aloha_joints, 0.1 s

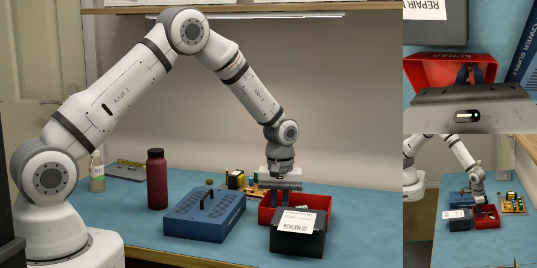R joints 39 45 94 0 41 -49, 513 -367 29, 1 0 -100, -17 99 0, 16. Torso joints 479. Base. Camera -681 -627 546, 90 36 -24, 37 -93 -2
[0.682, 0.784, 1.638, 0.002, 0.713, -0.852, 0.14, 0.479, 0.000, 0.000, 0.000]

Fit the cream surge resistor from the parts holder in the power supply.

[0.682, 0.783, 1.639, 0.002, 0.713, -0.852, 0.21, 0.479, 0.000, 0.000, 0.000]
